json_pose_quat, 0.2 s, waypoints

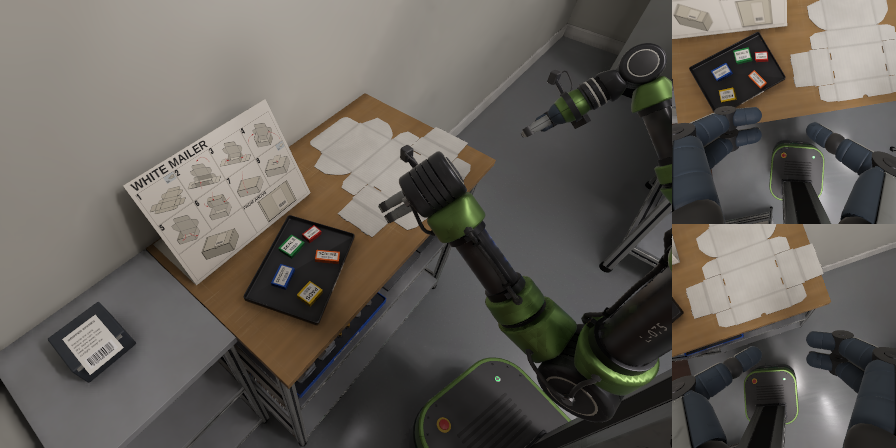R 472 -199 296, 49 0 -87, 0 -100 0, 44, tips 0 -31 129, 12 30 131, -12 30 131. L 471 201 296, 49 0 -87, 0 -100 0, 44, tips 0 31 130, 12 -30 131, -12 -30 131. Base. Camera 105 626 929, 50 -36 -79, -57 -82 1
{"right": {"position": [0.472, -0.199, 0.296], "rotation": [0.002, -0.968, -0.001, -0.253], "gripper": 0.044, "thumb": [0.000, -0.031, 0.129], "index": [0.012, 0.030, 0.131], "middle": [-0.012, 0.030, 0.131]}, "left": {"position": [0.471, 0.201, 0.296], "rotation": [0.001, 0.967, 0.001, 0.253], "gripper": 0.044, "thumb": [0.000, 0.031, 0.130], "index": [0.012, -0.030, 0.131], "middle": [-0.012, -0.030, 0.131]}, "base": [0.000, 0.000, 0.000]}

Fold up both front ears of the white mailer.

{"right": {"position": [0.471, -0.197, 0.297], "rotation": [0.001, -0.967, -0.001, -0.254], "index": [0.012, 0.030, 0.130], "middle": [-0.012, 0.030, 0.130]}, "left": {"position": [0.469, 0.203, 0.296], "rotation": [0.001, 0.967, 0.001, 0.254], "gripper": 0.043}, "base": [0.012, -0.015, 0.016]}
